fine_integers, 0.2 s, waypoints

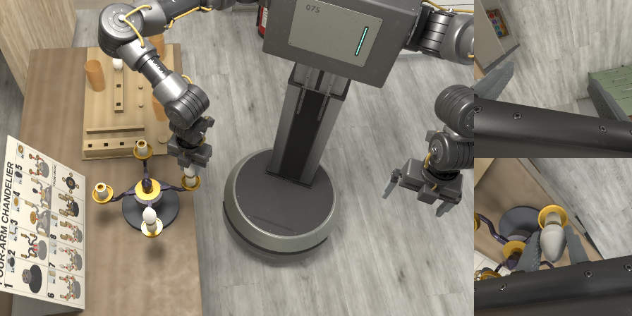R 478 -255 197, 0 0 -100, 2 100 0, 34. L 506 291 444, 0 0 -100, 0 100 0, 110. Base. Camera 1109 33 1369, -52 -13 -85, -34 94 6
47795,-25461,19717,-358,-31401,-29,3366,50570,29120,44428,4,-31415,4,11000,0,0,0

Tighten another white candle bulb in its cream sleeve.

47835,-25518,19781,9250,-30004,-24,4366,50641,29062,44442,-1,-31421,3,11000,22,-12,6
